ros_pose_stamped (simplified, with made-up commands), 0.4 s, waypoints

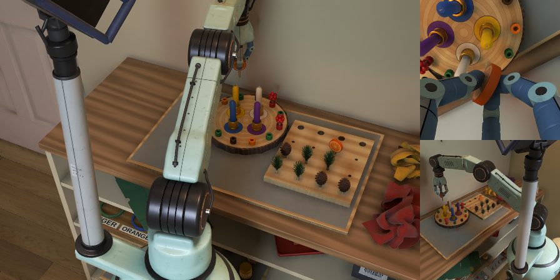R 643 159 228, 1 1 -100, 88 47 1, 4, tips 0 -14 147, 5 5 145, -6 5 145. Base. Camera -690 -456 1258, 64 35 -68, 45 -89 -4
pose: {position: {x: 0.6427, y: 0.1594, z: 0.2279}, orientation: {x: 0.517, y: 0.856, z: 0.004, w: 0.001}}
gripper: {position: 0.0039}
thumb: {thumb_x: 0.0000, thumb_y: -0.0141, thumb_z: 0.1466}
index: {index_x: 0.0054, index_y: 0.0054, index_z: 0.1446}
middle: {middle_x: -0.0060, middle_y: 0.0054, middle_z: 0.1448}
base: {forward: 0.0000, left: 0.0000, turn_left: 0.000}

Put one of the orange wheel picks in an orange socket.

pose: {position: {x: 0.6519, y: 0.2170, z: 0.1582}, orientation: {x: 0.490, y: 0.872, z: 0.003, w: 0.002}}
gripper: {position: 0.0000}
thumb: {thumb_x: 0.0000, thumb_y: -0.0003, thumb_z: 0.1390}
index: {index_x: -0.0063, index_y: -0.0037, index_z: 0.1358}
middle: {middle_x: 0.0058, middle_y: -0.0036, middle_z: 0.1359}
